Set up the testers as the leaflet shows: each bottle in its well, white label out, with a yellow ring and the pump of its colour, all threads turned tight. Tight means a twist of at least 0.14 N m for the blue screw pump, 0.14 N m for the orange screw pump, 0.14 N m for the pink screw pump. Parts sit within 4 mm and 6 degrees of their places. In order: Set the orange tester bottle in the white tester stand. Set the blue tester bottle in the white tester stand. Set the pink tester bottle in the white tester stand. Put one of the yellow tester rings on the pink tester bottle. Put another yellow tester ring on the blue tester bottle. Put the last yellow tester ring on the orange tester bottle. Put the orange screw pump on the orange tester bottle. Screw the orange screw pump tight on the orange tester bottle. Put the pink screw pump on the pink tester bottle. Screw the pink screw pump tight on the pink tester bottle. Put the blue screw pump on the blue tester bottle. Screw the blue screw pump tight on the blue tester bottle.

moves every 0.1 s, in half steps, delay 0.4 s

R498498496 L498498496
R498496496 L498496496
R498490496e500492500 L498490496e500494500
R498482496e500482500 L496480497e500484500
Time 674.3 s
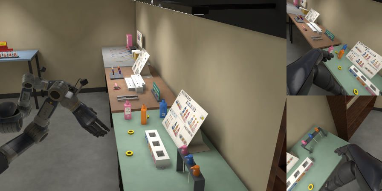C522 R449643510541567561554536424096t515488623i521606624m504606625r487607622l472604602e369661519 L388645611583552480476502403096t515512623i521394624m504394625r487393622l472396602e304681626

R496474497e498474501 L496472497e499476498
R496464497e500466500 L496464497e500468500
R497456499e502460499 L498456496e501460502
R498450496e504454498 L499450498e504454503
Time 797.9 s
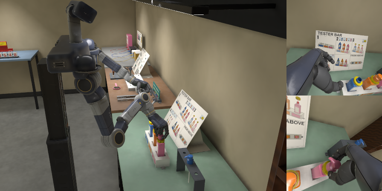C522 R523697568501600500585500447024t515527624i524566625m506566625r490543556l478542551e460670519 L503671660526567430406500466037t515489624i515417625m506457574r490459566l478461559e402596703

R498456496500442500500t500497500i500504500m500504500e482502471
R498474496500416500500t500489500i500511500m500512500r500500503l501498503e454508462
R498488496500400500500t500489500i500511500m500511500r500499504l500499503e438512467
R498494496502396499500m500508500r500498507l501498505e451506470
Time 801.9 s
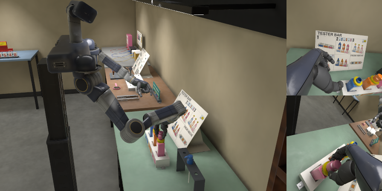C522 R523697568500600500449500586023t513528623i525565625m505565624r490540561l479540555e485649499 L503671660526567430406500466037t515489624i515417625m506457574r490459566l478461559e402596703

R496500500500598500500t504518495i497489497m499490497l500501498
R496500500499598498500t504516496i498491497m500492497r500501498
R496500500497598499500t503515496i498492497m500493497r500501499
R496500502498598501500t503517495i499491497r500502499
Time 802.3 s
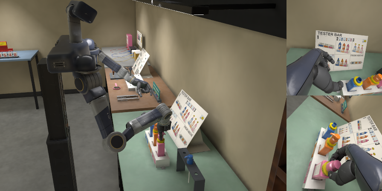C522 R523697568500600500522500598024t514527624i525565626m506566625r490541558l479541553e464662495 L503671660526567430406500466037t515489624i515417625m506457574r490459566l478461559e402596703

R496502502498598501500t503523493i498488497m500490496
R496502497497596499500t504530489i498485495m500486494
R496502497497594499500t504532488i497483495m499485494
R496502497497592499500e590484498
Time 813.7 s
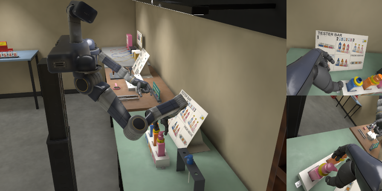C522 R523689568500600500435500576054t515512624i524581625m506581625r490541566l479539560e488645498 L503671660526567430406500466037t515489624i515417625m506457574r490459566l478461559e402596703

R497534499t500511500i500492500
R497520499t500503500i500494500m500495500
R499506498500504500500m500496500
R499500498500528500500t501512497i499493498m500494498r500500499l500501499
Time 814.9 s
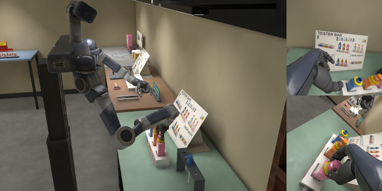C522 R523698568500600500487501599023t514528624i524565625m506566625r490541563l479539557e472657494 L503671660526567430406500466037t515489624i515417625m506457574r490459566l478461559e402596703

R497500499499602498500
R497500499497598499500
R496502497498594501500t503521493m500489496r499501498l500501499
R496502497498594501500
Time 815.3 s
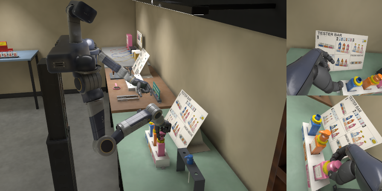C522 R523698568500600500560500580023t514528624i524565625m506567625r490540559l479540554e450669501 L503671660526567430406500466037t515489624i515417625m506457574r490459566l478461559e402596703

R498502496498594501500
R501500497499582498500t503522492m500488495r500501499l500501499e593482505
R499500498499566498500
R497500499500542500500t503523492i498488496
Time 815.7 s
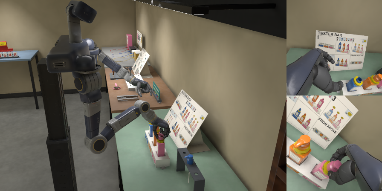C522 R523698568500600500598500517024t515528624i524566625m506567625r490542557l479540552e440674515 L503671660526567430406500466037t515489624i515417625m506457574r490459566l478461559e402596703

R497498499t504525491m499487495
Rt503519494i498491497m499490496
hold
R498498496500500500500
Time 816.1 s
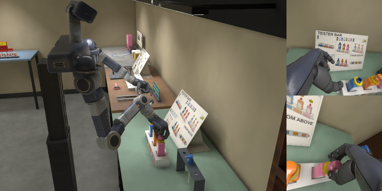C522 R523698568501600500591499458024t515527624i524565625m506567625r490543556l478541551e457671516 L503671660526567430406500466037t515489624i515417625m506457574r490459566l478461559e402596703

Rt503520494i498490497
Rt503521494i498489497m500489496
Rt503521493
hold
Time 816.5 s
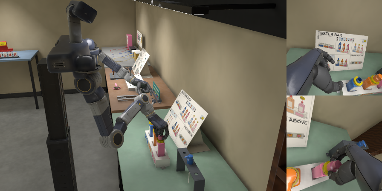C522 R523698568501600500587499451024t515528624i524566625m506567625r490543556l478542551e459671517 L503671660526567430406500466037t515489624i515417625m506457574r490459566l478461559e402596703

hold
Rt503520494i499490497
Rt501510498i499495499m500495499
R498494496500496500500t500499500i499500500m500501500
R498470496500486500500t500498500i500502500m500502500
R496448497500470500500t500498500i500503500m500503500
R498456496501438502500t500497500i500504500m500503500e478502473
R498478496501408502500t500492500i500508500m500508500r500499502l500499502e449508462
R500490496500396500500t500489500i500511500m500511500r500499503l500499503
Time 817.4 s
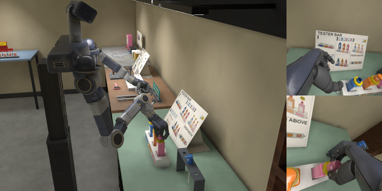C522 R523698568500600500588499452026t515526624i523566625m505567625r490543556l478542551e459671517 L503671660526567430406500466037t515489624i515417625m506457574r490459566l478461559e402596703

R499496498502392499500t500491500m501509500r500500505l501497504
R499498498502392499500i500505500r500500505l501499505e502484448
R499500498502392499500r500499503
R500502496500390500500r500500502l500500503
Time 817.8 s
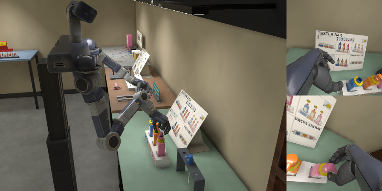C522 R523690568499600500600501495035t515522624i523571625m505572625r490542556l478541551e453671512 L503671660526567430406500466037t515489624i515417625m506457574r490459566l478461559e402596703

R500500496501390502500r500500502
R498498496501392502500r500500502l500500502
R499498498503392501500r500500502
R498498501501392502500
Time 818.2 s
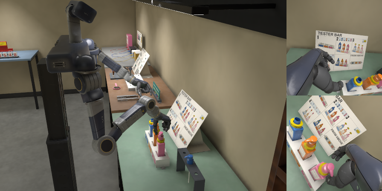C522 R523689568500600499572501569052t515514624i523580625m506581625r490542562l479539557e453668501 L503671660526567430406500466037t515489624i515417625m506457574r490459566l478461559e402596703

R500498500501394502500r500499501
R500498500501412502500r500499501
R497498499501434502500
R496498497500462500500
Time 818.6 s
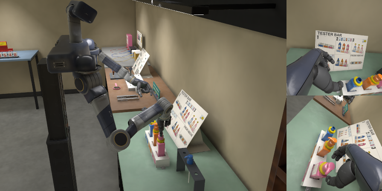C522 R523690567501600499498501600053t515513624i523580625m506581625r490541564l478539559e471656492 L503671660526567430406500466037t515489624i515417625m506457574r490459566l478461559e402596703

Rr500500501
hold
hold
R500516500t500504500i500496500m500496500e501500502
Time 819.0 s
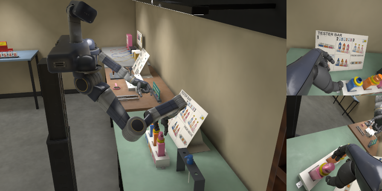C522 R523690568500600499436500577053t515513624i523580625m506581625r490541565l478539559e488646498 L504671660526567430406500466037t515489624i515417625m506457574r490459566l478461559e402596703

R499534503503500501500t500512500i500488500m500488500e498506505
R498540501503500501500t500512500i500488500m500488500e494510507
R497536499t500511500i500488500m500488500e494510507
R496522497t500508500i500495500m500494500
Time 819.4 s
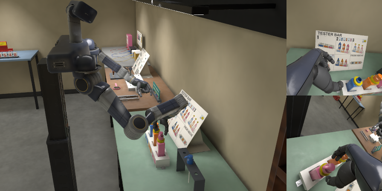C522 R523689568500600499432501573053t515513624i523580625m506581625r490541566l478539559e489645499 L503671660526567430406500466037t515489624i515417625m506457574r490459566l478461559e402596703

R498506496500504500500t500498500i500499500m500498500
R498502496500528500500t502514496i499492498m500493497r500500498l501500499
R498502496500554500500t504530488i498484494m499485493r500500497l501500497
R498500496500570500500t505539482i498480492m499481491
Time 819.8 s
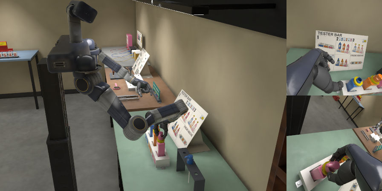C522 R523697568500600500432499573029t515525624i523568626m506568626r490541566l478539559e488647500 L503671660526567430406500466037t515489624i515417625m506457574r490459566l478461559e402596703

R498500496500578500500r500500497e431540471
R496500497500582500500t506538483i497480493m499480491r500500497l500500498
R496500497500582500500t507536484l500500498
R497500499500578500500t507532487i496483495m499482493r500500497l500501498
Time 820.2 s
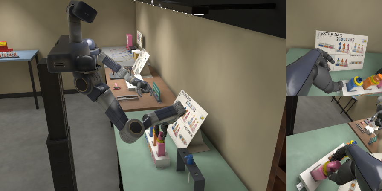C522 R523698568500600500448500586025t514526624i524566625m506566625r490541565l479539558e483650497 L503671660526567430406500466037t515489624i515417625m506457574r490459566l478461559e402596703

R497500499498572501500t507528490i496486495m500485494l501501498
R499500498500564500500t507524492i497488496m500487495r500501497l500501498
R499500498499554498500t508520494i497490497m499489496l500501498e452526525
R499498498499544498500t509518495i498492498m499490497r499501498l500501498
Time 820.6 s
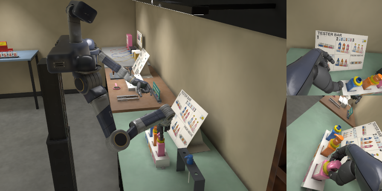C522 R523698568500600501507499600023t513528623i525564625m506566625r490540561l479540555e466660493 L503671660526567430406500466037t515489624i515417625m506457574r490459566l478461559e402596703

R501498497500534500500t510516496i498493498r499501498
R499500498500520500500t511515496m500491497l500501499
Rr500501499
R498498496t512518496r500501499
